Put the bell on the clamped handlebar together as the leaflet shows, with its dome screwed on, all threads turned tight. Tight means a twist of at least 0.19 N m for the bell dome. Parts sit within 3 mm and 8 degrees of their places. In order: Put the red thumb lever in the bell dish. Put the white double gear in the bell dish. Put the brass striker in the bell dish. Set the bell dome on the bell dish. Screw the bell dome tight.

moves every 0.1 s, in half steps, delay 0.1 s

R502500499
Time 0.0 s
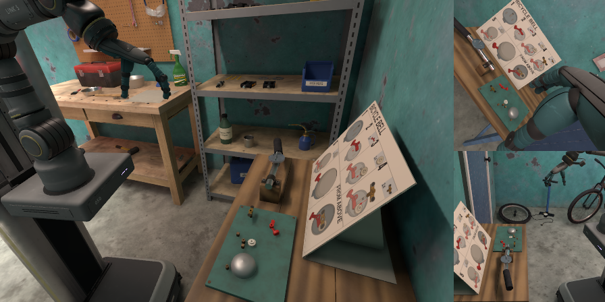C530 R455532376500600500599500485081t513490603i518589604m503590605e357502404

B503502500
B510508500
B520515500
B530523500
B538529499
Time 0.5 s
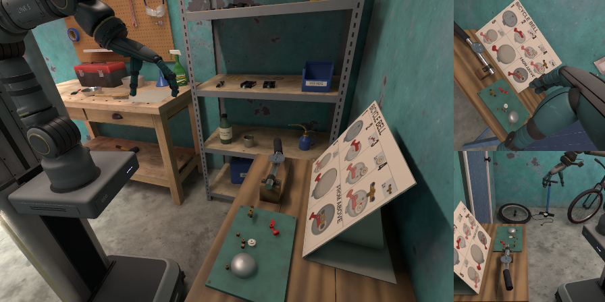C530 R461532379500600500599500485081t513490603i518589604m503590605e362502407

B544534499
B549537500
B551539500
B551539499
B549537499
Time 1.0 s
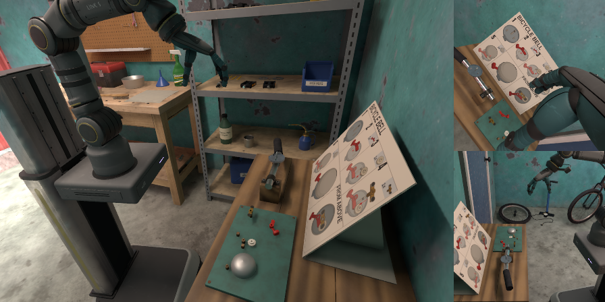C530 R489532394500600500599500484081t513490603i518589604m503590605e389502421

B545534499
B538529500
B530523500
B521516500
R496498495 B512508500
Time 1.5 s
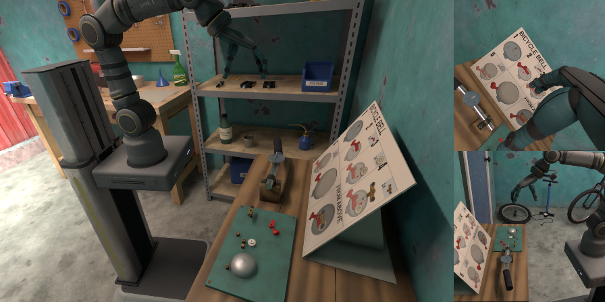C530 R512532407500600500599500484081t513490603i518589604m503590605e413502434

hold
hold
hold
hold
hold
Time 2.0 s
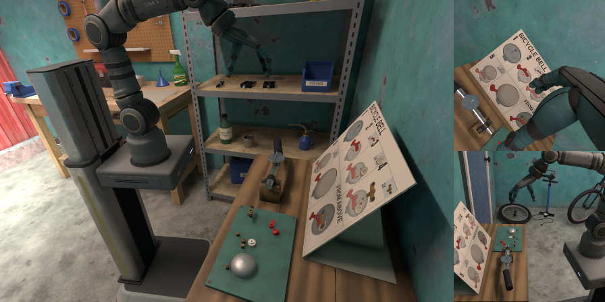C530 R514532407500600500599500484081t513490603i518589604m503590605e416502436

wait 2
Rm500499500
Ri498500500m500484499
Ri496500500m500463488
Ri496500500m501452468
Ri497500500m502463463
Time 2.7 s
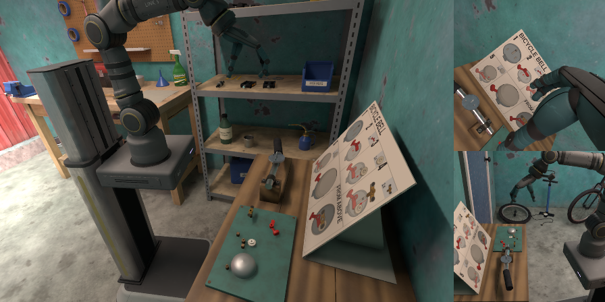C530 R514532407500600500599500484074t513490603i515589604m503563600e416502436

Rm501483472
Rm501496487
Rm500498494
Rm500500496
R502504495t500506501i500495501m500500497
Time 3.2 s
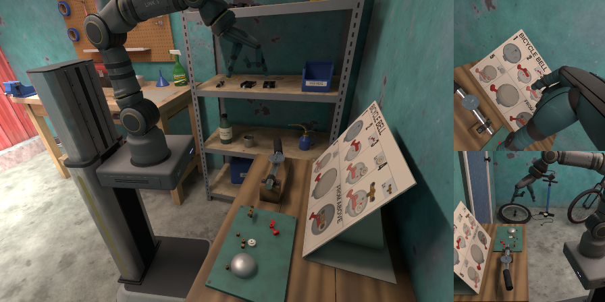C530 R514532407500600500599500484060t513489603i513589604m505536565e416502436

R504512489500498500500t500509500i499490498
R506526478500494500500t500512495i500488494
R508540468500492500500t500513489i500487487
R512560453499488498500t500511487i500489488
R516580436501484497500t500511491i500490493
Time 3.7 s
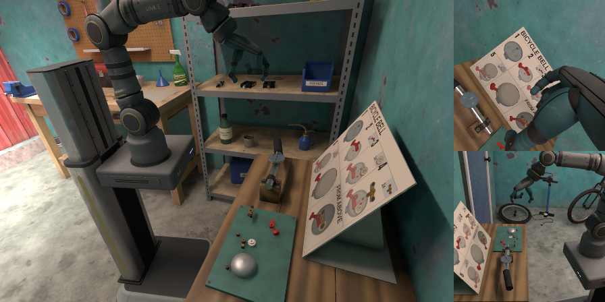C530 R515537403500600500599500488036t513505598i513572596m505537563e417502435

R518600422501482497500t501511495i501490498
R520612412501480497500t501510498i501495500
R521618408498478496500t501505499i501495500
R522620405498476496500i500496500
R522620405498476496500
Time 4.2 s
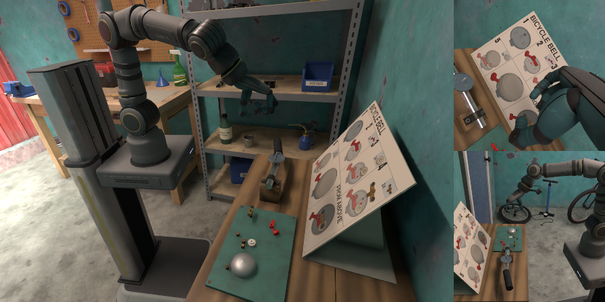C530 R519558387502600501600498502018t514518590i514561592m505537563e428502431

R522620405498478496500t500501500
R522620405498478496500
R522622405500478496500t500503499i501496498m500500499
R520626412500478496500t500502500i500500499m501500500
R518630422500478496500i500501500m501500500
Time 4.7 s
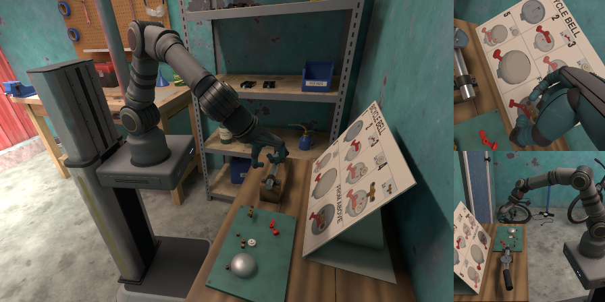C530 R523584367504600501598496518014t514520590i514557591m505537562e450509419

R514632437498482496500m500500501
R510630454498486496500
R509612470499490498500m499500500
R505590481499494498500
R503560488
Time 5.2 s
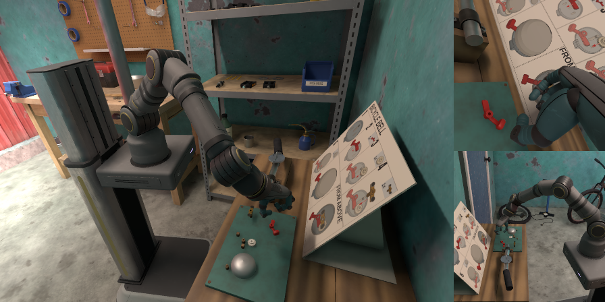C530 R526610356505600502595495530014t514521590i514558591m505536563e462525403

hold
hold
hold
hold
R502514499
R501530497
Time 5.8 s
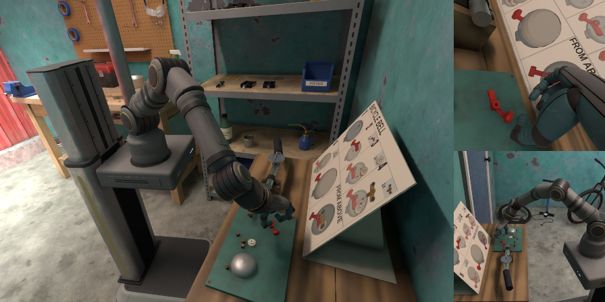C530 R526616355506600502595494530014t514521590i514558591m505536562e464529399

R501542497
R501542497
R502540499
R500536500
R500526500
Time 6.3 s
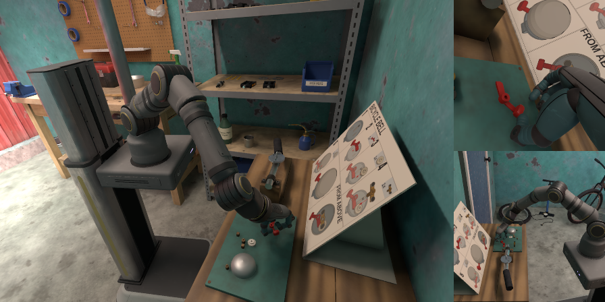C530 R527623354506600502595494530014t514521590i514558591m505536562e466533397

R500512500
hold
hold
Rt500503500i500497500
Rt500505500i500495500
hold
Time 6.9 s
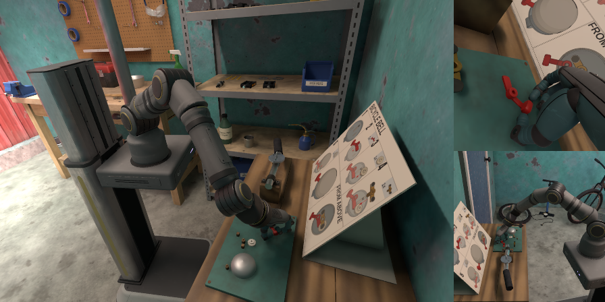C530 R527626354506600502595494530012t514522590i514557591m505536562e466535396

Ri501495500
Ri501495500
Ri501495500
Rt500498500i500499500
R501500502t501501499i500498499m500500499
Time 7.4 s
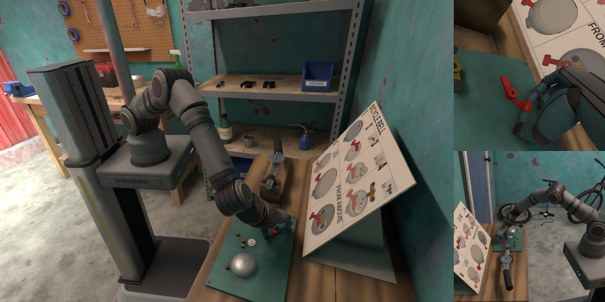C530 R527626354506600502595494530006t514525591i515551592m505536562e466535396

Rt501504497i501496497m500500497
Rt501506497i501495497
Rm500500497
Rt501506498i501494498m500500497
hold
Rm500500497
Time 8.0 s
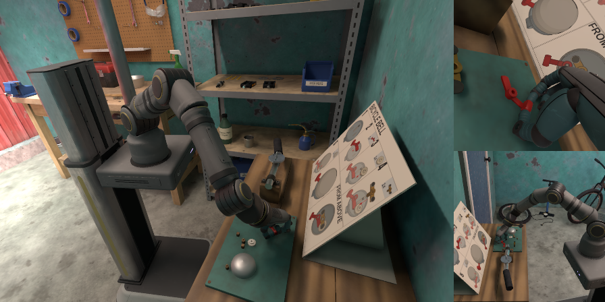C530 R527626355506600502595494530005t515526590i516550591m505536558e466535396

Rt500507498i500493497
hold
Rm501500498
R500492500
R500478500
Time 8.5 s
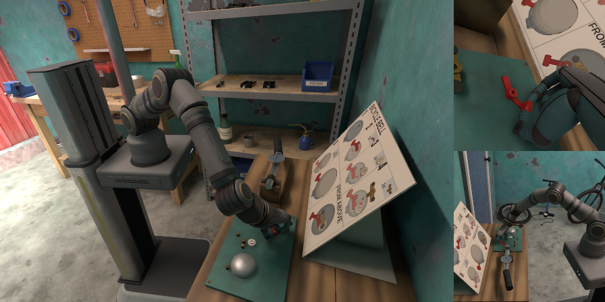C530 R527626355506600502595494530005t514526590i515550592m505536555e466535396

R498462501500504500500t501507497m500501499
R500448504500514500500
R500434509500532500500
R502418514500556500500
R502408523500578500500
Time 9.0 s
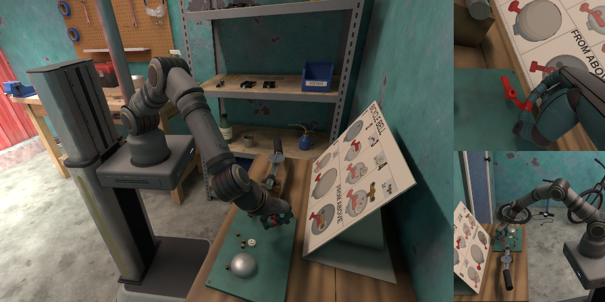C530 R527617355506600501598494520005t515526590i515550592m506537553e464529400

R503404531500592500500
R502414539500596500500
R501434543500590500500
R503450547500582500500
R505466552498576501500
